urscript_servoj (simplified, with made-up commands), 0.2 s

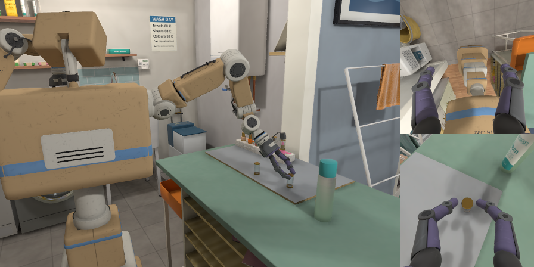R joints 33 127 -101 111 -54 -20 -44, -175 -710 62, -59 -39 -71, -55 83 0, 35, tips 0 -26 146, 0 25 147. L joints 144 -12 -128 64 -74 67 -113, 404 70 284, 0 0 -100, 0 -100 0, 126, tips 0 75 146, 0 -74 147. Torso joints 480. Base. Camera -961 -63 501, 90 -34 -27, -36 -93 -2
right: servoj([0.5685, 2.2207, -1.7676, 1.9298, -0.9425, -0.3520, -0.7647])
right: rq_move(185)
right: set_thumb([0.000, -0.026, 0.146])
right: set_index([0.000, 0.025, 0.147])
left: servoj([2.5097, -0.2100, -2.2353, 1.1100, -1.2888, 1.1647, -1.9756])
left: rq_move(0)
left: set_thumb([0.000, 0.075, 0.146])
left: set_index([0.000, -0.074, 0.147])
set_torso([0.480])
set_base([0.000, 0.000, 0.0000])

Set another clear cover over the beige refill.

right: servoj([0.5730, 2.1972, -1.7869, 1.9226, -0.9309, -0.3650, -0.7523])
right: rq_move(206)
right: set_thumb([0.000, -0.021, 0.146])
right: set_index([0.000, 0.020, 0.147])
left: servoj([2.5097, -0.2084, -2.2345, 1.1116, -1.2892, 1.1634, -1.9758])
set_base([0.000, 0.000, 0.0003])
